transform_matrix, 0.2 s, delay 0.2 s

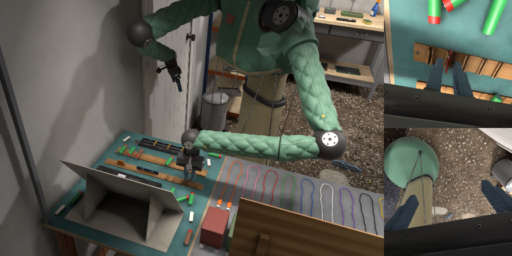R 226 -394 86, -29 0 -96, -18 -98 6, 110. L 571 312 38, 0 0 -100, 64 -77 0, 18. Base. Camera 1153 1152 1004, -47 -68 -57, -84 53 6
right matrix: 0.940 -0.185 -0.285 0.226 -0.193 -0.981 0.000 -0.394 -0.280 0.055 -0.958 0.086; gripper: 0.110
left matrix: 0.772 0.635 -0.004 0.571 0.635 -0.772 -0.001 0.312 -0.004 -0.002 -1.000 0.038; gripper: 0.018
base: 0.000 0.000 0.000

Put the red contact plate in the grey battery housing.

right matrix: 0.940 -0.185 -0.285 0.226 -0.193 -0.981 -0.001 -0.394 -0.280 0.056 -0.958 0.086
left matrix: 0.773 0.635 -0.003 0.571 0.635 -0.773 -0.001 0.311 -0.003 -0.001 -1.000 0.029
base: 0.000 0.000 -0.001
